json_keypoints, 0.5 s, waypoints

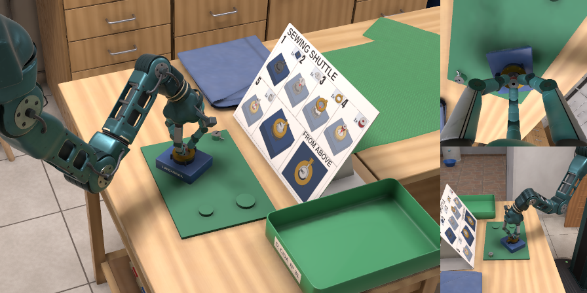R 526 158 80, 0 0 -100, -96 28 0, 16, tips 0 -17 152, 14 8 153, -14 8 152. Camera -173 -1049 1220, 43 64 -63, 85 -53 3
{"arm": {"points": [526.4, 158.7, 200.2, 543.6, 153.5, 80.2, 509.0, 163.4, 80.2], "thumb": [0.0, -16.6, 152.4], "index": [14.1, 8.2, 152.6], "middle": [-13.7, 7.9, 152.4]}}

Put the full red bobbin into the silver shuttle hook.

{"arm": {"points": [526.9, 157.9, 193.4, 536.9, 154.8, 73.4, 516.9, 160.6, 73.4], "thumb": [0.0, -12.2, 150.2], "index": [8.0, 5.1, 150.0], "middle": [-7.8, 5.0, 149.8]}}
